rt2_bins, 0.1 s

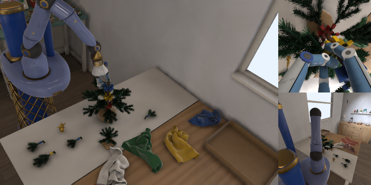R 403 248 221, 36 0 -93, 93 2 36, 11, tips 0 20 119, 10 3 148, -10 2 148. Base. Camera 1255 -392 1211, -48 55 -68, 66 74 13

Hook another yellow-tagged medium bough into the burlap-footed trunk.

0 128 128 126 128 133 128 240 128 128 128 128 128 128 128 128 128 128 128 128
